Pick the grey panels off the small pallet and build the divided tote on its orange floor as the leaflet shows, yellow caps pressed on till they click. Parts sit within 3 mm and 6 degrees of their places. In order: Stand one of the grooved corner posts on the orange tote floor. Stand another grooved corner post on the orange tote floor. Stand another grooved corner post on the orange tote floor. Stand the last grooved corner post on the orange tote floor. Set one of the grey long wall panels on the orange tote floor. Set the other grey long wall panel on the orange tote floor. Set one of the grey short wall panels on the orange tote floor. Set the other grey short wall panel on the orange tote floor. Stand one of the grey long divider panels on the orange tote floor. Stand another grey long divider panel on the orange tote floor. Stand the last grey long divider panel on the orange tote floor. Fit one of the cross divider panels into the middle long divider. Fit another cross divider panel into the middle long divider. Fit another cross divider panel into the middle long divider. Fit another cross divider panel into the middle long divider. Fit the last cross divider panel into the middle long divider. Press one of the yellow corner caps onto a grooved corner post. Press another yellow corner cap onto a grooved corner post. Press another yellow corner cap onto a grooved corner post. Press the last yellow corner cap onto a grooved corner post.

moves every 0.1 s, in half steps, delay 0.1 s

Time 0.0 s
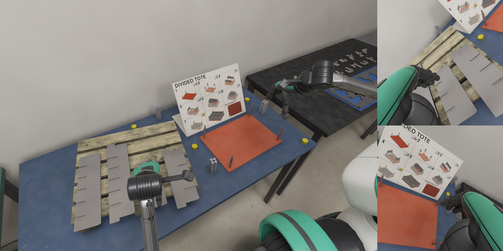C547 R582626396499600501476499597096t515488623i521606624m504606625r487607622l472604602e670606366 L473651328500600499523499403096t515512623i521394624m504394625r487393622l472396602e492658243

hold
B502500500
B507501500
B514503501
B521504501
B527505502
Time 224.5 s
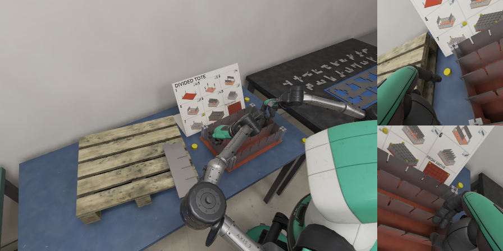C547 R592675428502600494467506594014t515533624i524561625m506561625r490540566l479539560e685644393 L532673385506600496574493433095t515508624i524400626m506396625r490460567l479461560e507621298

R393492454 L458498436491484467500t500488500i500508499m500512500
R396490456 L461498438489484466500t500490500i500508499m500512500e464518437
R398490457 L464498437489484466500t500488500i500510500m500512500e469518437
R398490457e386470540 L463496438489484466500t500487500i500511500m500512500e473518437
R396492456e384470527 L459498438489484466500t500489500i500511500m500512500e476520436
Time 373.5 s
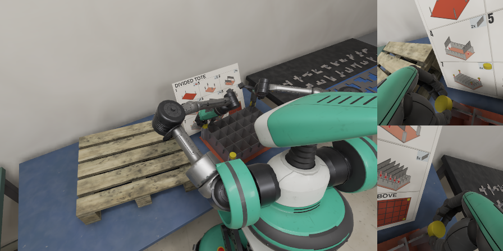C547 R590686472501600504527495596021t515527624i524564625m506563625r490543556l478542551e661634411 L517686430497600500597503475022t516473624i523437625m506436625r490457556l478458551e483617370

R503492499
hold
R501494498
hold
R501498498 L501498498
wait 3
R501498498
Lt501480494
hold
hold
Rt500520494i499492498m500490496 Lt501481494m500508497
Rt500510498i499496499m500495498 Lt501491498i500505499m500504499
R501494498t500499500i499500500m499500500 L501496498t500501500i500499500m500500501
Ri500501500m500501500 Lm500499500
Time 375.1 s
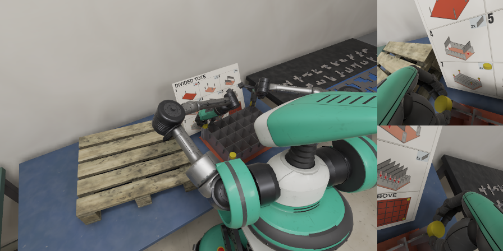C547 R590686472501600504527496596022t515527624i524564625m506563625r490543556l478542551e661633411 L517686430497600500597503475022t515473624i523437625m506435625r490457556l478458551e482617370

Rt500499500i500501500m500501500 L500496500t500501500i499499500m500499500
Rt500499500i500502500m500502500 Lt500501500i500498500m500498499
Rt500497500i500503500m500503500 Lt500503500i500497500m500497500
R500498500t500494500i500507500m500508500r500499502l500500502 Lt500506500i500492500m500493500r500501502l500500502
Rt500496500r500498506l501498505 Lt500504500r500502506l501502505
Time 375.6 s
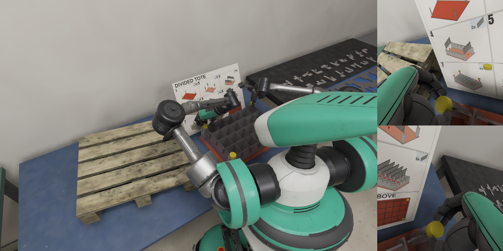C547 R590685472501600504527496596029t515523624i524568625m505567625r490543556l478542551e661633411 L517685430497600500597503475028t515476624i523433626m506432625r490457556l478458551e482617370

R500500500m501504500r500499504l501497504 Lr500501504l500501503
Rt500501500i500501500r500497504l501498504 Lt500499500i501500500m501500500r500503504l501502505
R501476498t500495500i500505500m500505500r500498504l500500503 L502476497t500505500i501495500m500495500r500502504
R502440497 L503438495i500495500
R509412484i500504500m500504500l500500502 L508412486l500500502e502450476
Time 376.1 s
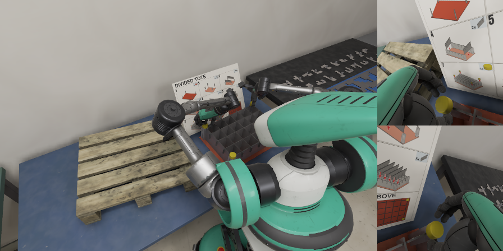C547 R590684472501600504527496596041t515519624i524575625m506574625r490539563l479539557e661633411 L517684430497600500597503475040t515481624i524426626m506426626r490461563l479461558e482616370

R517410469r500501502 L515410469r500499501e514424467
R525414455 L525414455r500499501e522414460
R531416448 L530418446r500499501e524420456
R525438459 L524440456e518446467
R512470479 L512472479r500500501
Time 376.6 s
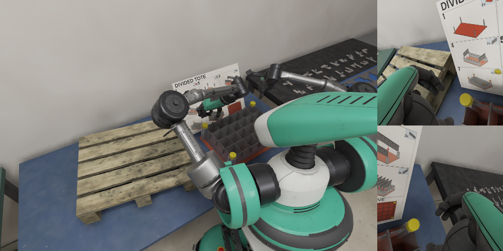C547 R595662464501600504527495596049t515515624i524579625m506578625r490540566l478539559e667625407 L522662422498600501597502475048t515485624i523422626m506422626r490460565l478461560e486599361

L502496497
hold
hold
L501498498
R502498497
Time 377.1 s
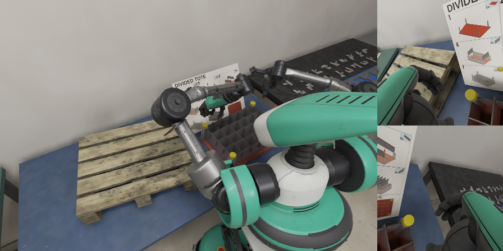C547 R596659461502600504527496596049t515515624i524579625m506578625r490540566l478539559e669624406 L524658419498600501597502475048t515485624i523422626m506422626r490460566l478461560e487596359

R502498497 L502498497
R501498498 L501498498
hold
hold
hold
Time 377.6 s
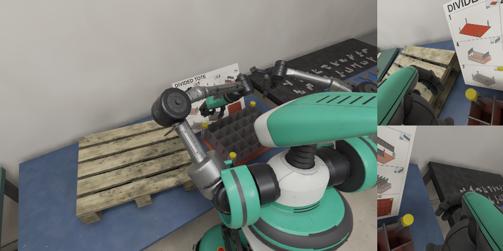C547 R596658461502600504527496596049t515515624i524579625m506578625r490540566l478539559e669624405 L524658419498600501597502475048t515485624i523422626m506422626r490460566l478461560e487596359

hold
hold
hold
hold
hold
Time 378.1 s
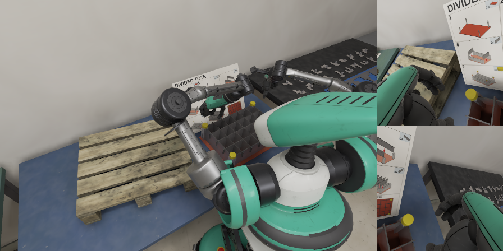C547 R596658461501600504527496596049t515515624i524579625m506578625r490540566l478539559e669624405 L524658419498600501597502475048t515485624i523422626m506422626r490460566l478461560e487596359

done
